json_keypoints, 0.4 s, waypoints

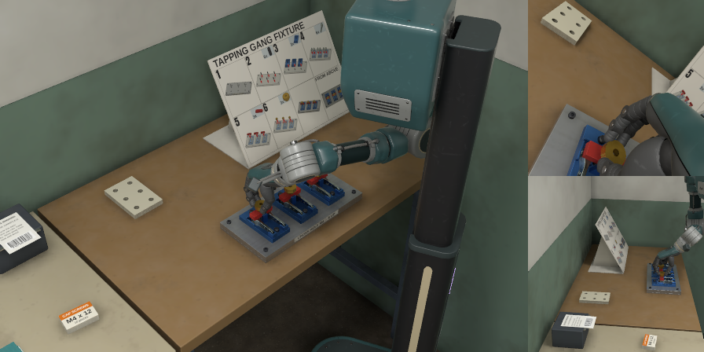R 301 28 81, 6 -3 -100, 84 -53 6, 19, tips 19 33 123, 25 65 125, 6 69 126, -10 43 56, -22 42 51. Base. Camera -168 1181 1159, 29 -73 -62, -93 -37 0
{"arm": {"points": [294.2, 31.3, 201.1, 284.4, 38.4, 80.1, 317.5, 17.5, 82.6], "thumb": [19.3, 32.6, 123.1], "index": [24.6, 64.6, 124.6], "middle": [6.4, 69.2, 125.6], "ring": [-10.0, 43.0, 55.7], "little": [-21.9, 41.7, 50.8]}, "base": [0.0, 0.0, 0.000]}

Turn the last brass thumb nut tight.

{"arm": {"points": [292.3, 29.3, 215.6, 279.7, 38.2, 94.4, 317.9, 13.7, 97.2], "thumb": [18.8, 27.6, 122.9], "index": [24.3, 68.7, 124.4], "middle": [5.8, 72.5, 125.0], "ring": [-10.2, 43.3, 55.6], "little": [-21.5, 41.7, 50.8]}, "base": [-0.1, -0.1, 0.000]}
